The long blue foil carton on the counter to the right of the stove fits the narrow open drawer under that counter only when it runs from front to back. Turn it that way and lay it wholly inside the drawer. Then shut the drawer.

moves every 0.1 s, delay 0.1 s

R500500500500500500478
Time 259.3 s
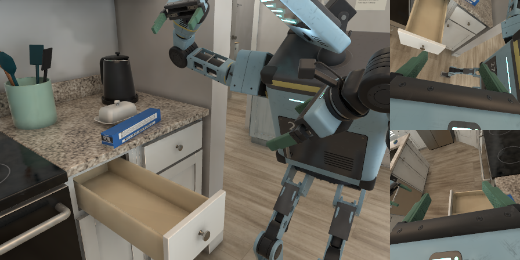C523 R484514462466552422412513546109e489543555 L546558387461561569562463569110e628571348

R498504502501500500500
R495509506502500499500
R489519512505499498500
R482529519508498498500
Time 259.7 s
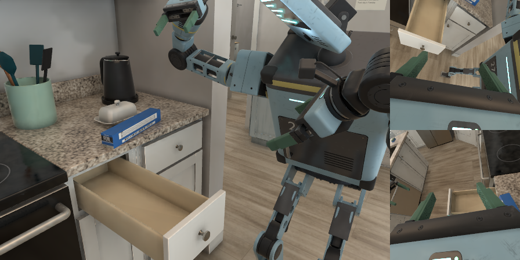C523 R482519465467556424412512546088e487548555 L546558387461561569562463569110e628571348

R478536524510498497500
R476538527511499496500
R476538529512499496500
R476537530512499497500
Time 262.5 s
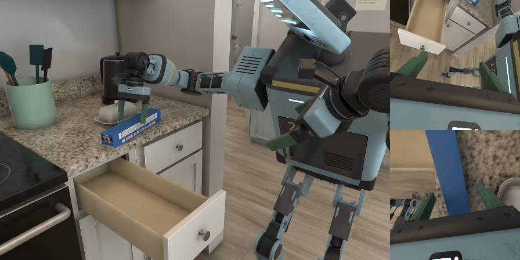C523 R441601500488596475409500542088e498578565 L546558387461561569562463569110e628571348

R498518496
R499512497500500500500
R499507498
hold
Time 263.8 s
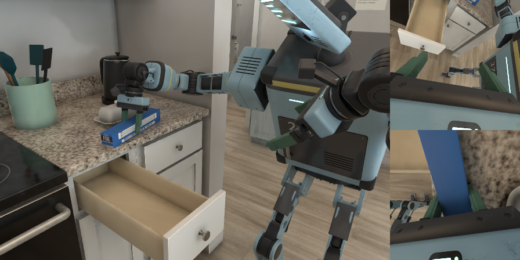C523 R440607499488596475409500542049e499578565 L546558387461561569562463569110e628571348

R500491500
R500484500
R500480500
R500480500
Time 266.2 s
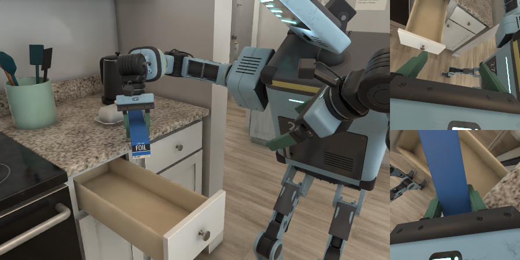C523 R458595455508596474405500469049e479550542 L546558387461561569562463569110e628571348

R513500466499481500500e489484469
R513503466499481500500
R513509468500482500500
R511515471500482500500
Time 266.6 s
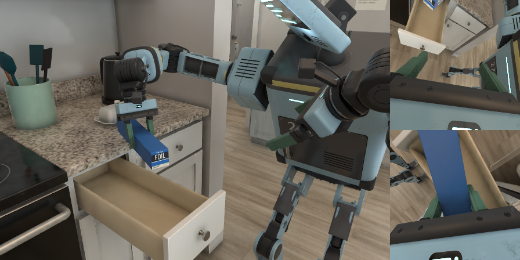C523 R464597440515596478417500444049e475543528 L546558387461561569562463569110e628571348

R509523478500482500500
R507531485500482500500
R504540492500485500500
R501546496499489500500
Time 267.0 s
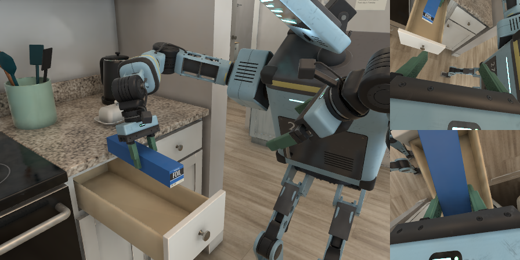C523 R467611433521596483435501424049e472544517 L546558387461561569562463569110e628571348

R500550499e496517492
R500553501e496519492
R499551501500500501500e496518489
R499547500e498517489
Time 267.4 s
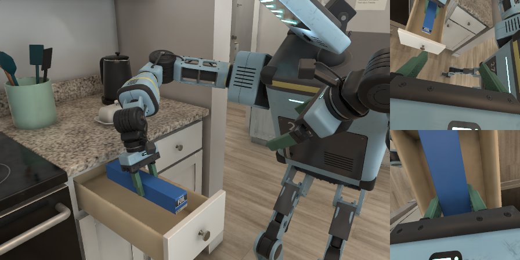C523 R467633433522596483439500421049e470551513 L546557387461561569562463569110e628571348

R500540500500500500500
R500531500
R499521500
R500516501
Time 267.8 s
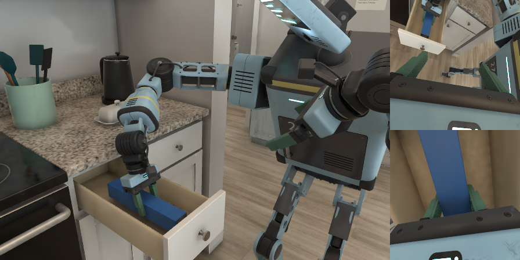C523 R467647433522596483439500421049e470557508 L546558387461561569562463569110e628571348

R500510500
R500505500
hold
hold
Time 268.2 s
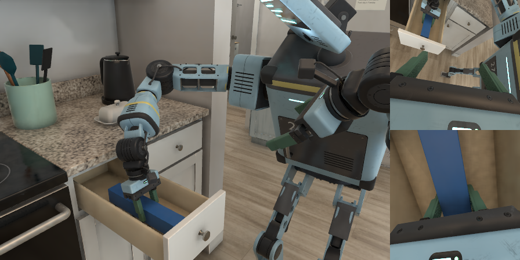C523 R467650433522596483439500421049e470558507 L546558387461561569562463569110e628571348

hold
R500500500
R500502500
R500503500
R500499500
hold
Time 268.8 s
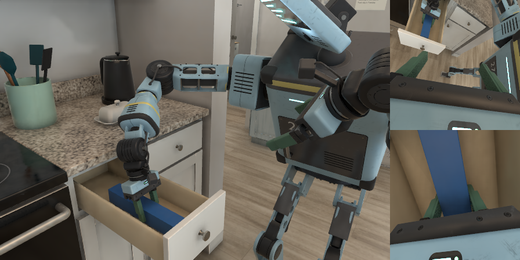C523 R467651433521596483439500421049e470558507 L546558387461561569562463569110e628571348

hold
hold
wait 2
R500500500500500500528
hold
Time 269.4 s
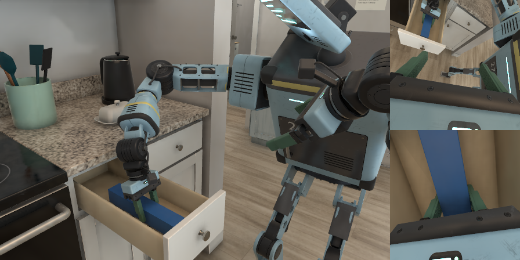C523 R467651433522596483439500421049e470558507 L546558387461561569562463569110e628571348

hold
hold
R500499500
R500492501
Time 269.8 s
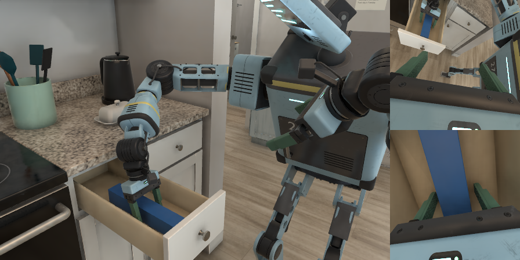C523 R467651433522596483439500421077e470558507 L546558387461561569562463569110e628571348

R500482501
R500467500
R502455499500500501500
R505448498499501503500
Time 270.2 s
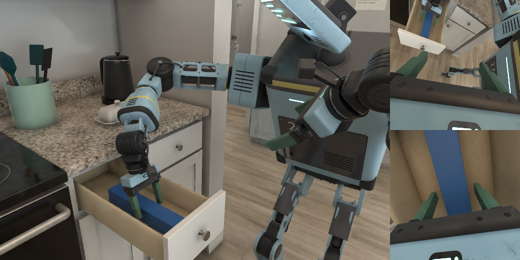C523 R467640433521596483439500421077e470552511 L546558387461561569562463569110e628571348

R510448496499501504500e504481515
R521455490499501505500e503485507
R532464484498502506500e503482498
R541475479498502507500e502482488
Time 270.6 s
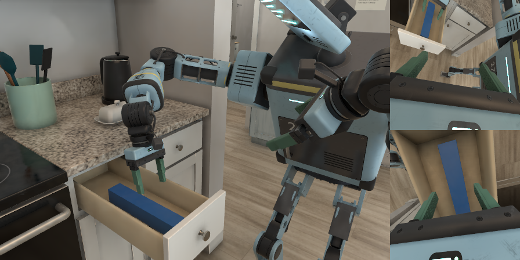C523 R474619430515597480437494422077e472544515 L546557387461561569562463569110e628571348

R546485477498502507460
R548492476497501507460
R549497475497501507460
R549499475497502506460
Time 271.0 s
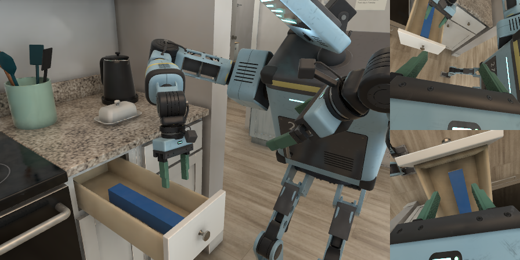C523 R494613420504597476437484424053e473536502 L546558387461561569562463569110e628571348

R549501476497502506460e510485453
R547508477497502507468e510498449
R543518479498502507500e507517449
R529533486498502506500e501540460
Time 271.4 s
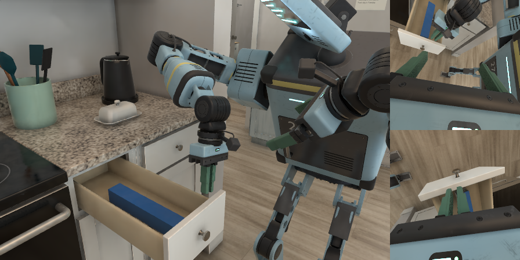C523 R515616410493596473437475426000e477535481 L546558387461561569562463569110e628571348

R512544495497502506500e496546477
R494542506497502505500e495535494
R484532513498501504500e494522509
R480518516
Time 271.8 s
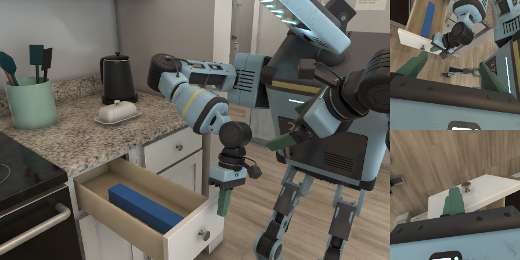C523 R518632410485594471437468429000e475550477 L546558387461561569562463569110e628571348

R480507516500500501500
R475502520502502503500
R469502525504503505500
R463502529508504508500
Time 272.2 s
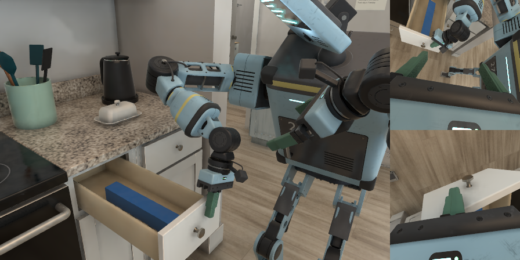C523 R509635417481594472438466429000e472550486 L546558387461561569562463569110e628571348

R460501532511506511500e498496515
R459501533513507513500
R460500532513507514500
R461500532513507514500
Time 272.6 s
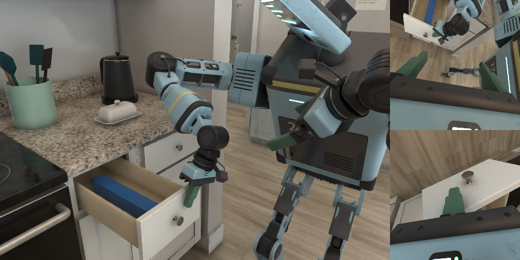C523 R492636430464592489438467429000e472547491 L546558387461561569562463569110e628571348

R461500531512507514500
R461500532512507514500e499502505
R461500532512507514500
R461500532512507514500
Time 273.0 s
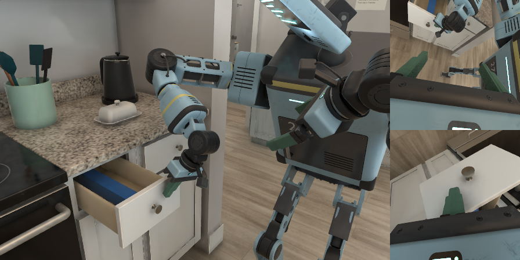C523 R475636443445583509438466429000e472547493 L546558387461561569562463569110e628571348

R460500531513507514500
R460500531513507514500
R460500531512506514500e499507500
R460501532510506512500e497507509
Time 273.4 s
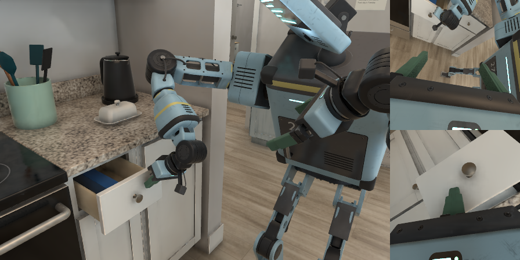C523 R458637457431566529438467429000e471548492 L546558387461561569562463569110e628571348

R459501533508505509500
R464501530505503505500
R471501524e499495516 Le500500499
R479501517
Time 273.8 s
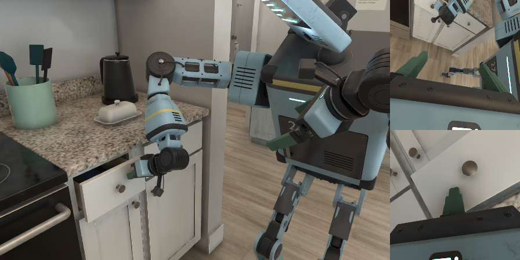C523 R442637469426554540438466429000e471549498 L546558387461561569562463569110e628571348

R485501513
R490500508
R493501505
R497501502
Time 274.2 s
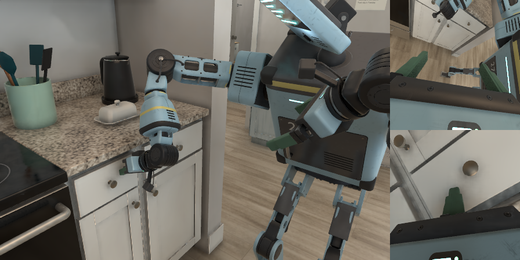C523 R436637474426554540438466429000e471548502 L546558387461561569562463569110e628571348

hold
hold
hold
R498500501
R498500502
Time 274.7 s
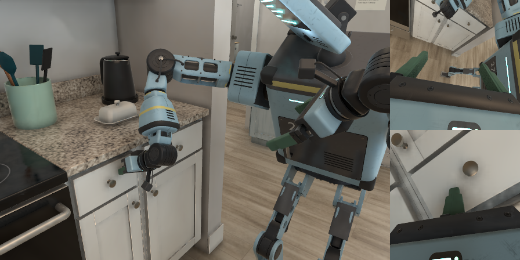C523 R435637475426555539438466429000e471548503 L546558387461561569562463569110e628571348

R497500502
hold
R497500502
R496500503
R500500500
hold
